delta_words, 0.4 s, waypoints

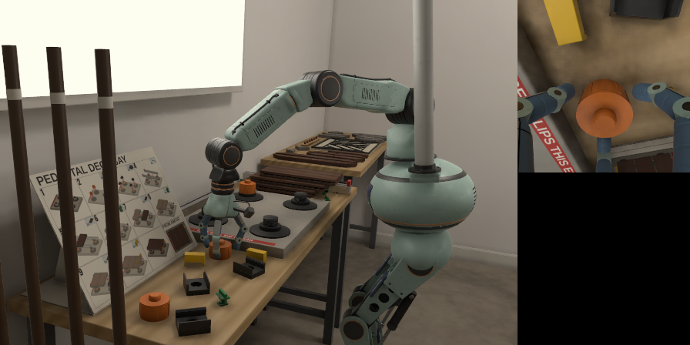R -79 473 1194, 0 100 0, -92 -1 -40, 72, tips 0 -44 147, 38 22 146, -38 22 146. Base. Camera 499, 1 22 98, 100 -5 0

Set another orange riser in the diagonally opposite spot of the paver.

R right 0 close 10t500505500i496498501m504497500 B500500500
